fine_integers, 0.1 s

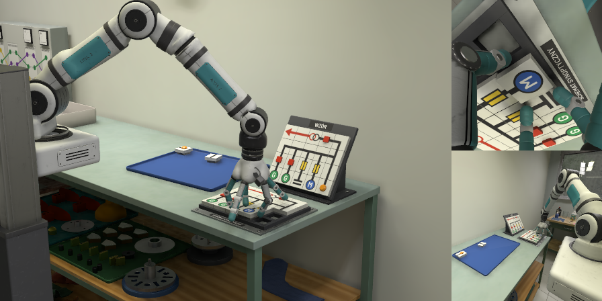R 425 -438 903, -1 7 -100, -3 100 7, 67, tips 0 -40 147, 113 -36 129, 24 33 147, -26 35 147, -112 -37 130. Base. Camera -882 -1652 1574, 68 68 -27, 70 -71 -1
42500,-43793,90314,418,-31352,-1040,6735,0,-4011,14696,11278,-3639,12878,2417,3319,14668,-2600,3533,14685,-11245,-3651,12958,0,0,0

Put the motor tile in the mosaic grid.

42527,-43981,92086,417,-31344,-864,5383,0,-3111,14696,11320,-3710,12909,2017,2719,14668,-2100,2933,14685,-11333,-3648,12860,-10,3,-2
